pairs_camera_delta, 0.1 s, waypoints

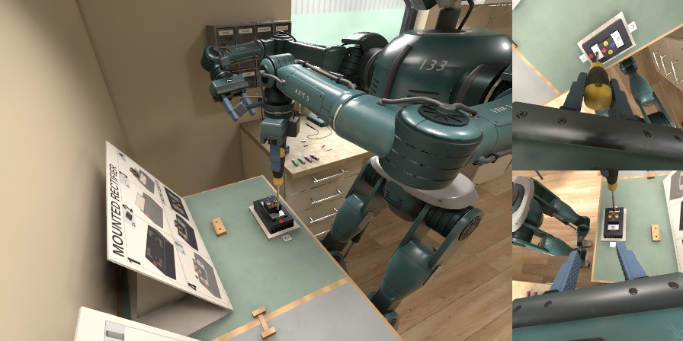R -39 -172 766, 49 86 -13, -79 37 -49, 54. L 54 -21 609, 5 84 54, 37 -52 77, 32. Base. Camera 528, -5 -84 -54

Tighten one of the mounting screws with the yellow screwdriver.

R: position x=-1 y=-1 z=+0 rotation rx=+0.0 ry=-0.8 rz=+0.1 | L: position x=+0 y=-3 z=-2 rotation rx=-0.8 ry=-9.2 rz=-5.8 grip=-32 | base forward=+0 left=+1 turn_left=+0.0
